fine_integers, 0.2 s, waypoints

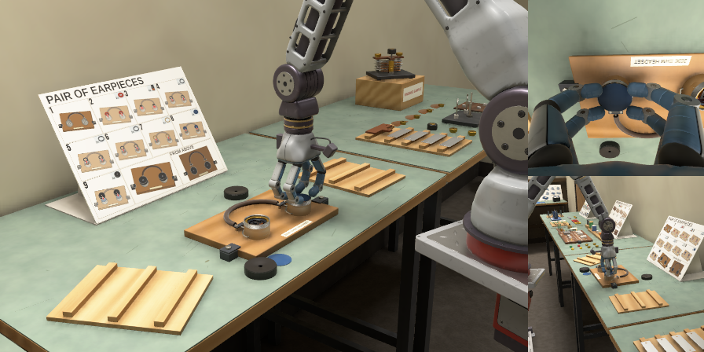R 380 -451 866, 0 0 -100, 94 33 0, 30, tips 18 -24 130, 18 22 130, -18 22 130, -18 -24 131. Camera 1047 502 1336, -49 -80 -34, -85 53 -2
38021,-45060,86624,18156,25629,-44,3041,1846,-2418,12987,1842,2224,13025,-1842,2175,12991,-1842,-2387,13074

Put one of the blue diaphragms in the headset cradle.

38032,-45061,86631,18158,25630,-42,2808,1845,-2412,12994,1842,1946,12935,-1842,2075,12891,-1842,-1983,12919
